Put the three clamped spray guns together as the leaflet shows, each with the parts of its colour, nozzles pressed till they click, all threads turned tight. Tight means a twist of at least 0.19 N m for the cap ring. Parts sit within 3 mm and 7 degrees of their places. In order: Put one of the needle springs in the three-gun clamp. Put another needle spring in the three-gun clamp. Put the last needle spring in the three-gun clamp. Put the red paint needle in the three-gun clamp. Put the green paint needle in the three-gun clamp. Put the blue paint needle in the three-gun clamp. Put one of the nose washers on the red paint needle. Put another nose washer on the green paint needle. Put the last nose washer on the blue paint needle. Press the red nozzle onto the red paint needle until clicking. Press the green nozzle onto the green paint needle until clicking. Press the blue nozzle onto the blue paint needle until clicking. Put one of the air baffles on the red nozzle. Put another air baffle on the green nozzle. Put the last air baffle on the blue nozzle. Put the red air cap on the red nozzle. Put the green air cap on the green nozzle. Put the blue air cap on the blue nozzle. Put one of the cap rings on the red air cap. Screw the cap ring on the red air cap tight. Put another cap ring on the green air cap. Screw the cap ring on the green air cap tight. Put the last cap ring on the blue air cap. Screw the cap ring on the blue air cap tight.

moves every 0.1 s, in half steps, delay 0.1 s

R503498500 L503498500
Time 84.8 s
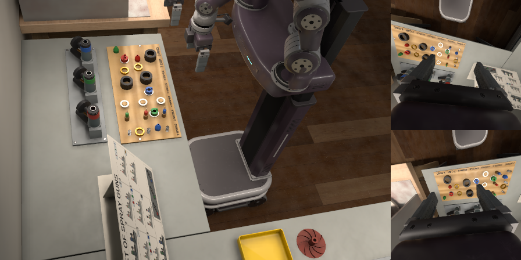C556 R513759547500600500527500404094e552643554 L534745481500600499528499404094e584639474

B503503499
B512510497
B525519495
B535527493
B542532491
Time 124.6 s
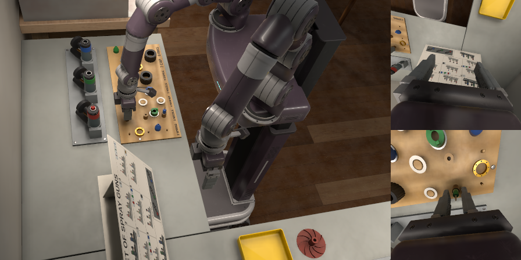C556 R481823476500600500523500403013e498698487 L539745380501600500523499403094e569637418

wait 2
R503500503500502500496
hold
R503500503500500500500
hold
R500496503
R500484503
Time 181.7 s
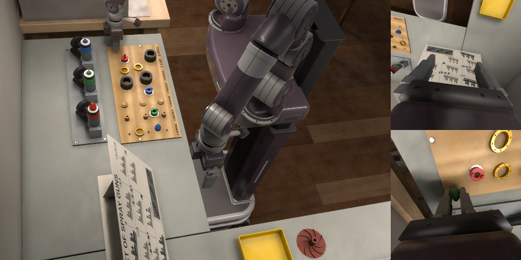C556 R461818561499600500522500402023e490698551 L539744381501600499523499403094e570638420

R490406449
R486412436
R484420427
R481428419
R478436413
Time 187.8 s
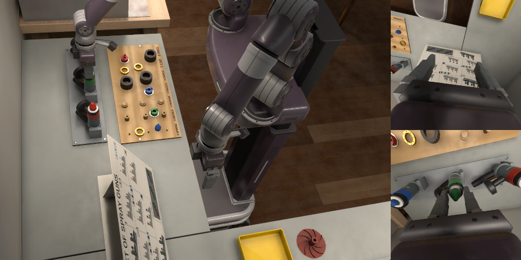C556 R444794499500600500522500402038e491686510 L539745380501600500523499403094e570638420

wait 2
R504480502
R510464499
R530460488
R557470476
R580486465
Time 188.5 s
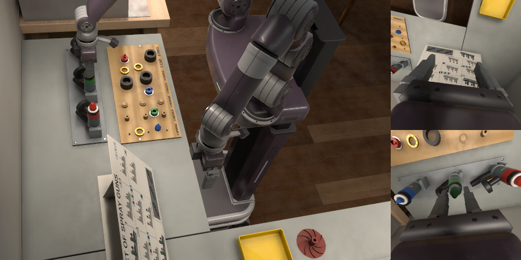C556 R448788497500600500522500402038e495677509 L539745381501600499523499403094e570638420

R596504459
R600518455
R599528456
R596534459500500497500
R596538459
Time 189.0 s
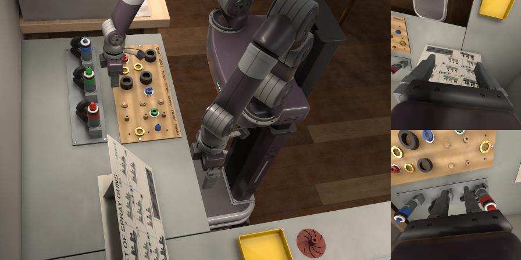C556 R473791486499600500522500402038e504672499 L539745380501600500523499403094e570638420

R596540459
R594546460
R593552459
R589556460
R580562465
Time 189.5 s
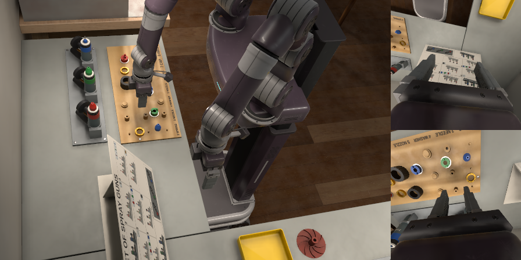C556 R498803474500600501522501402038e512679484 L539745380501600499523499403094e570638419

R570566472e531558451 Le500498500
R547558480e528556471 Le500496500
R527548488e520548486 Le497498497
R510530496e509530495
R503518500e507520502 Le500498500
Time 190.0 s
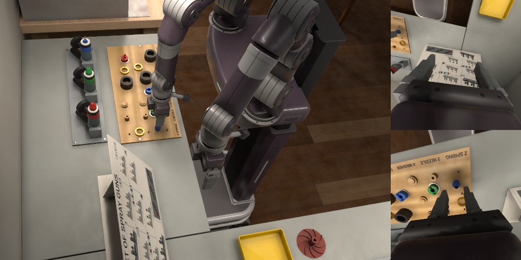C556 R511818469501600500522500402038e517692477 L540745380501600500523499403094e570638419

hold
hold
hold
R501512501
R501526501e503528503 Le499500499
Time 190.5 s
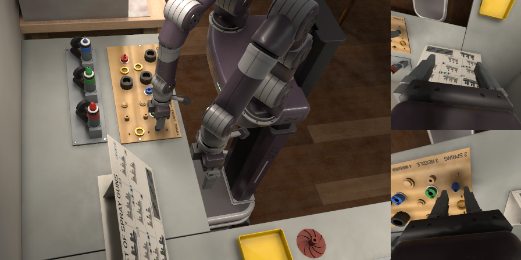C556 R511820469500600500522500402038e518694477 L540745380501600500523499403094e570638419

R500534503e507536507 Le497500497
R500534503e505536506 Le500498500
R500528503e504530504 Le499500499
R501520501e506522503
R503512503e506514503 Le503502503
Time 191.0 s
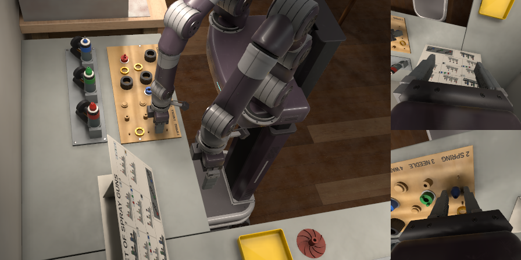C556 R511829469501600500522500402038e519703478 L539745380501600500523499403094e570638419

Re504504502
hold
hold
R500498500499500501472
hold
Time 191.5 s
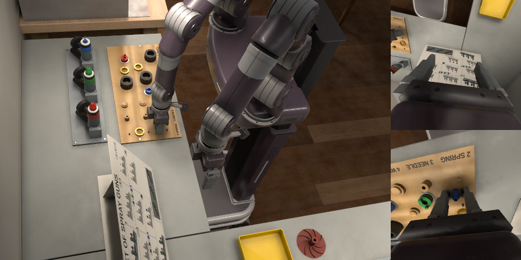C556 R511830469500600500522500402033e519704479 L539745380501600500523499403094e570638419

hold
hold
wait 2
R500482506
R497462508
R485440519
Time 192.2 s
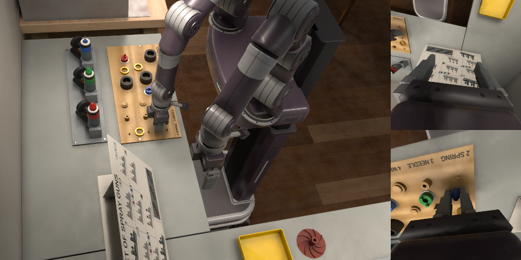C556 R510826469500600499522499402023e519700480 L539745380501600500523499403094e570638419

R469426532
R453422547
R445426558
R437432565
R432438567503500500500
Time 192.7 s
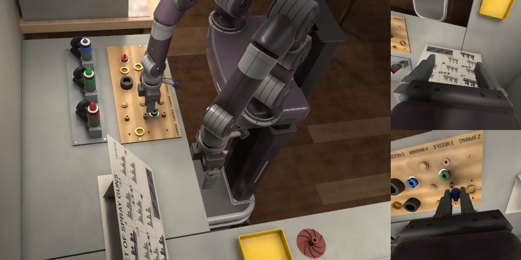C556 R498807481500600499522499403023e515682494 L539745380501600500523499403094e570638419

R427444572
R424450571
R424454574
R424456574
R422458574
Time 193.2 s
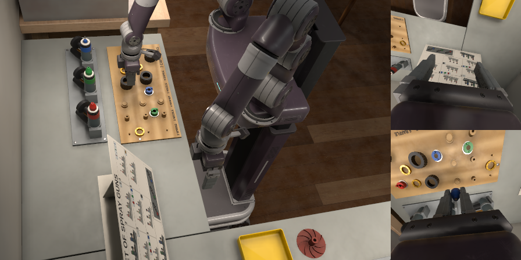C556 R478794499500600499522499402023e508674510 L539745380501600500523499403094e570638419

R420462576
R423466576
R421468577
R420472578
R421476577
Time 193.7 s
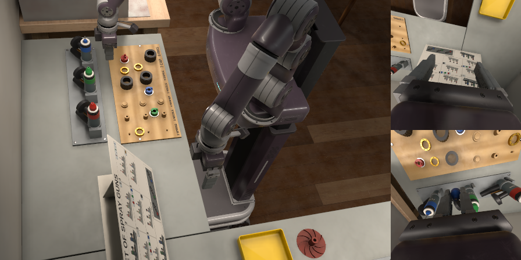C556 R456785518500600499522499402023e502675522 L539745381501600500523499403094e570638419

R419480577
R420486576
R432498567
R446510554
R469524532
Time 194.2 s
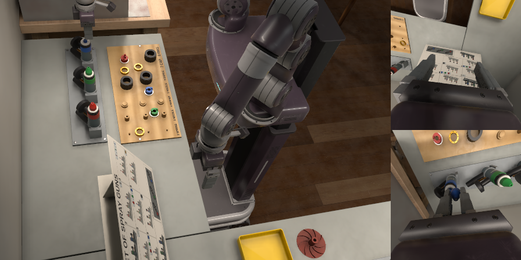C556 R437783536501600500522499402023e493684532 L539745381501600500523499403094e570638419

R488532514
R498528504
R500516500
R501506499
hold
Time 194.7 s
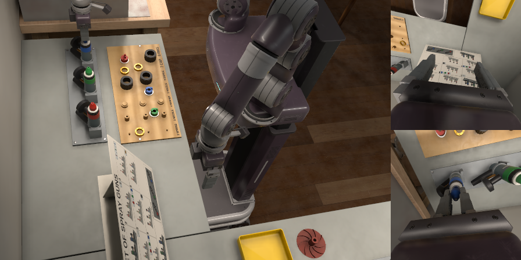C556 R435789538500600500522500402023e490690533 L539745381501600500523499403094e570638419

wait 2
R503504500
R503510500
R503512500
R501512501
R501510501
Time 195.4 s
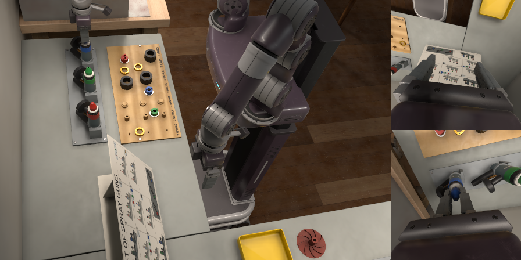C556 R435792538500600500522500402023e490692533 L539745381501600499523499403094e570638419

R503508500
R503510500
R503510500
R503514500
R503518500
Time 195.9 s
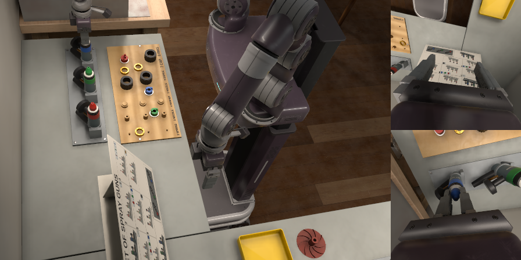C556 R435794538500600500522500402023e489693533 L540744381501600500523499403094e570638419

R503522500
R503526500
R503528500
hold
R503520500
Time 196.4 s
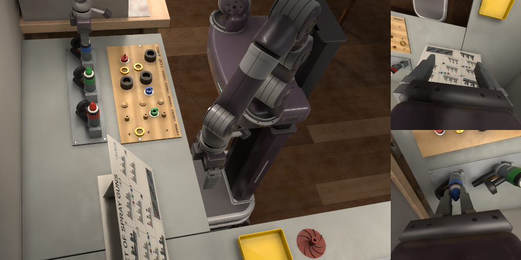C556 R435794538499600500522501402023e489694533 L540745380501600500523499403094e570638419

R503510500
R503502500
R503496500
R503494500
hold
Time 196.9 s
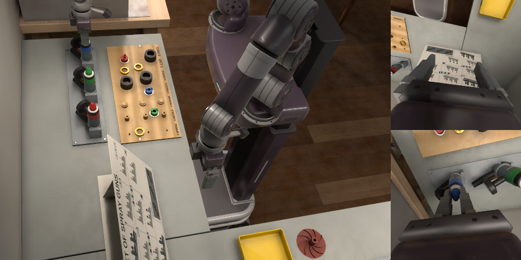C556 R435794538500600500522500402023e490693533 L539745381501600499523499403094e570638419

hold
R503496500
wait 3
R503498500500500500515
hold
hold
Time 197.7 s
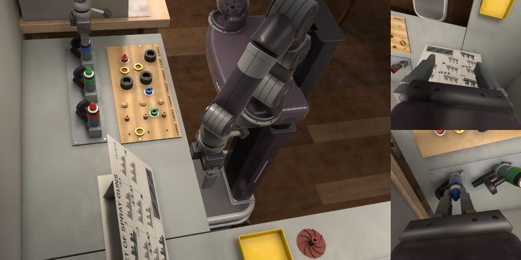C556 R435794538500600501522501403038e490693533 L539744381501600499523499403094e570638419

R503498500
hold
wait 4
R504498499
hold
hold
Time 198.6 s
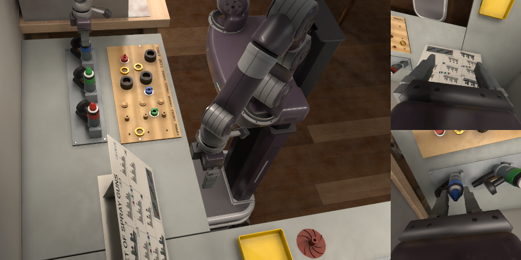C556 R435794537500600500522500402038e490692533 L539745381501600499523499403094e570638419

hold
R503482500
R507464502500498500500
R528460504500494500500
R555470506499494499512
R582494508499494499500
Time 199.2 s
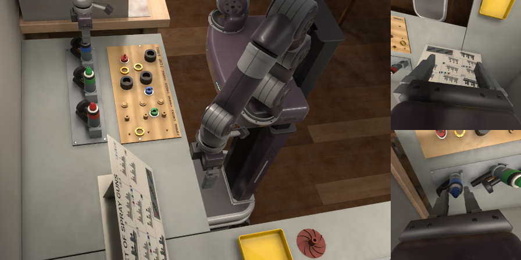C556 R439788538500600500525500403038e494684533 L539745381501600499523499403094e570638419

R597516510500494500500
R600534510500494500500
R597546510500494500500
R592554510501494499500
R589560510500494497500
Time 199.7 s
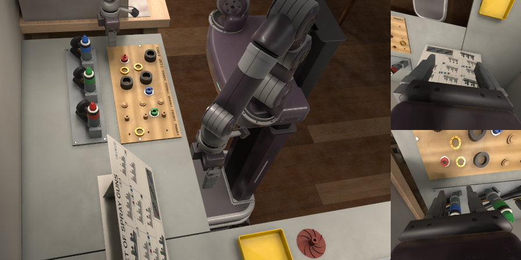C556 R464795540499600500530500405050e502679536 L539744381501600499523499403094e570638419

R585566508499494499500
R579574508500494500500
R563578506500494500500
R549580506500494500500
R531566504501494501500
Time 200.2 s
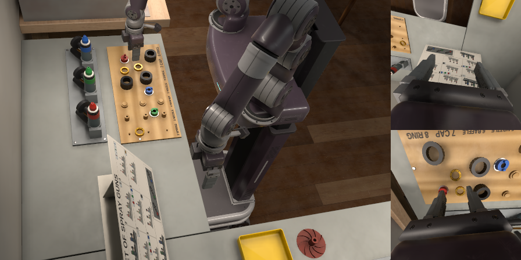C556 R484815542500600499536499407050e501691539 L539744381501600500523499403094e570638419

R516550502501496501500
R506530500500496500500
R503516500
hold
hold
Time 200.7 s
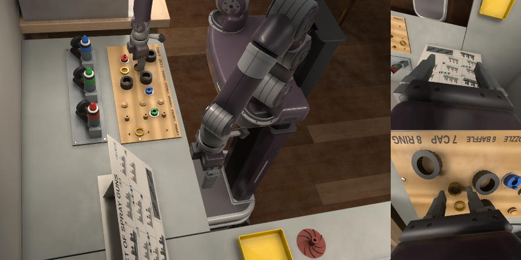C556 R487825542500600500539500408050e499698540 L539745381501600499523499403094e570638419

hold
hold
R500506503
R498514504e503516500 Le499500501
R500518503e504520499
R501518501e504520499 Le503502503
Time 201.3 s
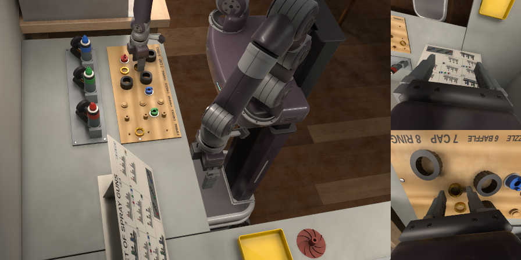C556 R486827543500600500539500408050e499701540 L539745381501600499523499403094e570638419

R501514501e499516499
R503510500e501512499 Le499498499
R503506500
hold
hold
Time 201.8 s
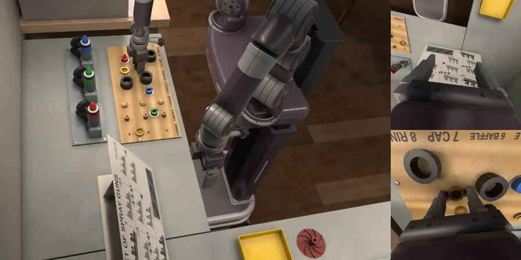C556 R487830543500600500539500408050e500704540 L539745381501600499523499403094e570638419

R501498501501500501480
hold
R501500499500500500500
hold
hold
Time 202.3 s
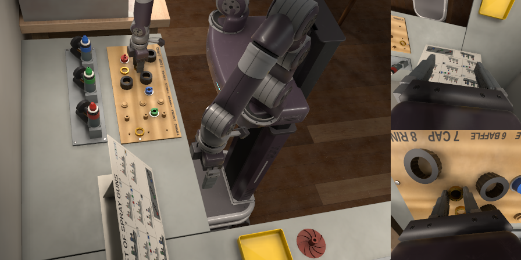C556 R487830543500600500539500408035e500704540 L539745381501600499523499403094e570638419

hold
R501482501
R501462499
R500434494500502500500
R499412487500504500500
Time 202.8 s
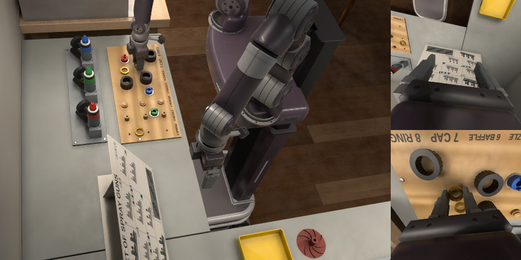C556 R486823542499600500538500408035e501697539 L539745381501600499523499403094e570638419

R496400479499504499500
R491396467499504499500
R483400456499504499500
R480406444499504499500
R475414433499504499500
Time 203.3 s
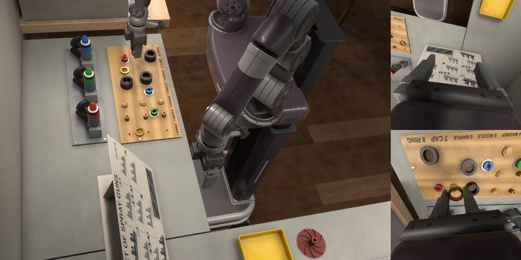C556 R483797533499600500535500406035e509674531 L539745381501600499523499403094e570638419

R471424423499504499500
R468436414499504499500
R464446410499504499500
R462454404
R462464401497504500500
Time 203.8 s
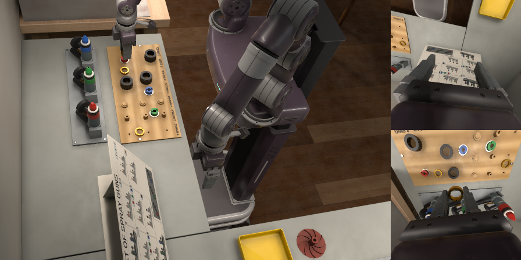C556 R473780510500600501531501405035e513666518 L539745381501600499523499403094e570638419

R460476397
R459482396499504501500
R459490396499504501500
R459498396497504500500
R460506397497504500500
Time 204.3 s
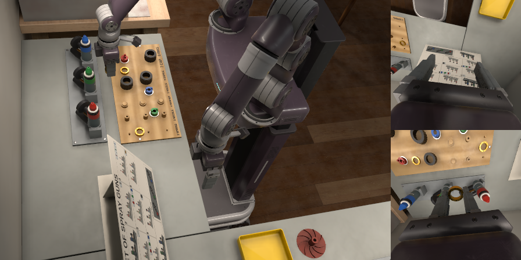C556 R462777483500600501527501404035e508671504 L539745380501600499523499403094e570638419

R460514397499504501500
R463526406499504501500
R468534420499504501500
R480540447499504501500
R491540476
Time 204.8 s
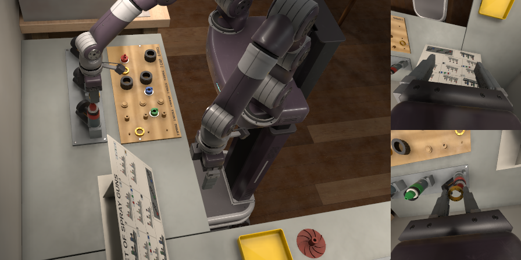C556 R453784461500600501524501403035e502687490 L539745380501600500523499403094e570638420

R497528494496502501500
R501516501497502500500
R503506503
hold
hold
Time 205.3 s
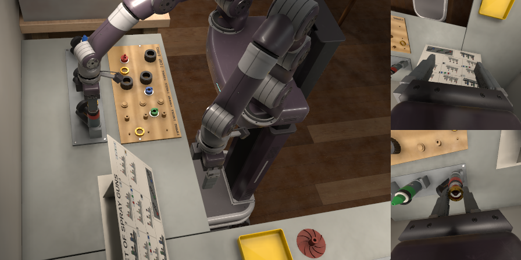C556 R453789460500600500522500403035e501691490 L539745380501600500523499403094e570638420

R501502501
R500506503
R501508504
R501508504
R503508503
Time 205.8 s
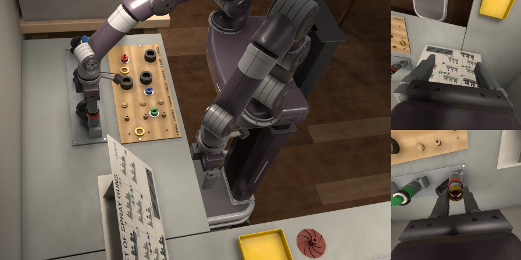C556 R453791460500600500523500403035e500692490 L539745380501600500523499403094e570638419

R501508501
R501510501
R501510501
R501508501
R501506501
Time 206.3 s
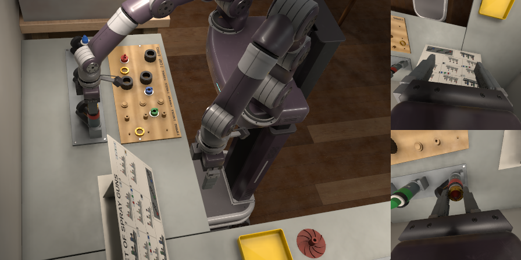C556 R453794460500600500523500403035e500694489 L539745380501600500523499403094e570638419

R501504501
hold
R501500501501500501515
hold
hold
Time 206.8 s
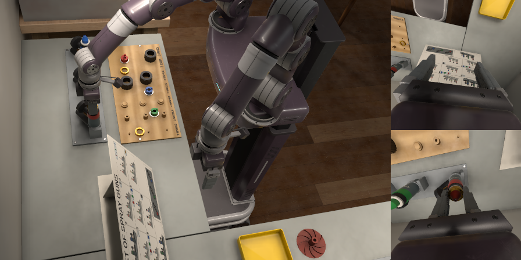C556 R452795460500600501523501403050e500695489 L539745380501600500523499403094e570638419

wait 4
R501498504
hold
R501498504
hold
hold
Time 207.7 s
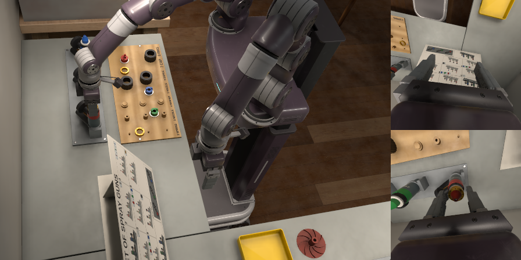C556 R452795460500600501523501403050e500695489 L539745380501600500523499403094e570638419

hold
R503482503
R506466503
R520456503
R538460505
R563478506
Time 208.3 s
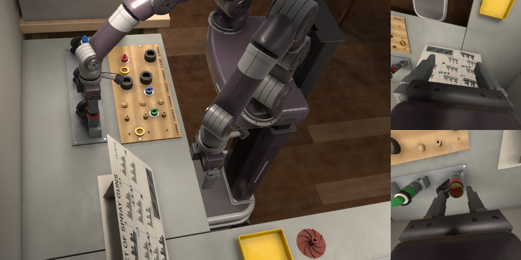C556 R455788460499600501523501403050e503687490 L539745380501600500523499403094e570638419

R586504507
R595528507
R592544507
R583558507
R576568508
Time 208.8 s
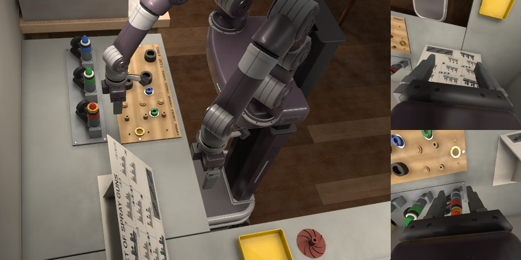C556 R477793462499600501523501403050e512682488 L540745380501600500523499403094e570638419

R566578506
R558584506
R544586505
R528580504
R517566503
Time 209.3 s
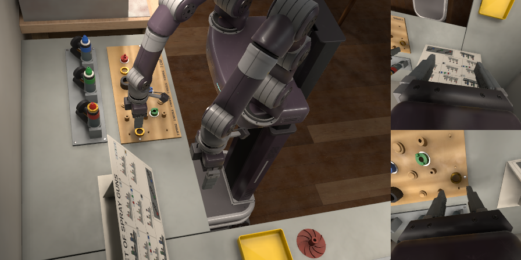C556 R492815463500600501523501403050e513696482 L539745380501600500523499403094e570638419

R507548502
R501528501
R501514501
hold
hold
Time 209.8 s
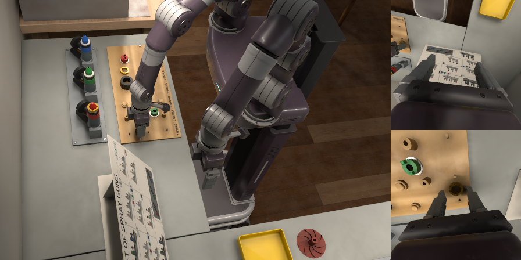C556 R494825463500600501523501403050e513703480 L539745380501600500523499403094e570638419

hold
R503506503
R503512503
R503516503
R501518501
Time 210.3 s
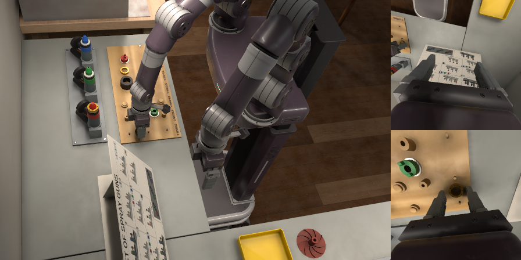C556 R494828463500600501523501403050e512705480 L539745380501600500523499403094e570638419

R501516501
R503510503
R501504501
hold
R501500501497502500480
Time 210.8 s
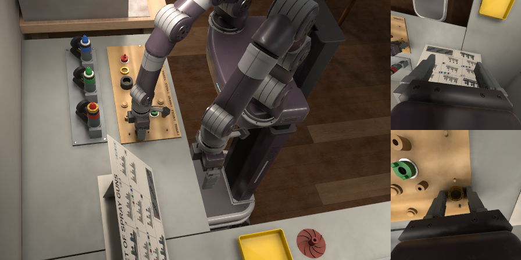C556 R494830463500600500523500403050e512707480 L539745380501600500523499403094e570638419

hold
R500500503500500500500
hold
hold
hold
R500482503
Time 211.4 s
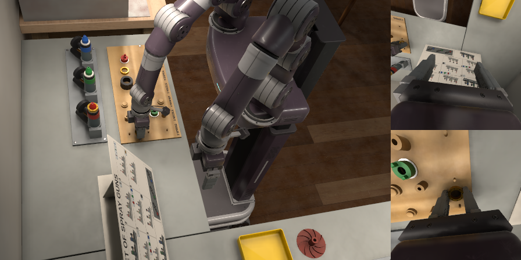C556 R494830463500600500522500403035e512707480 L539745380501600500523499403094e570638419

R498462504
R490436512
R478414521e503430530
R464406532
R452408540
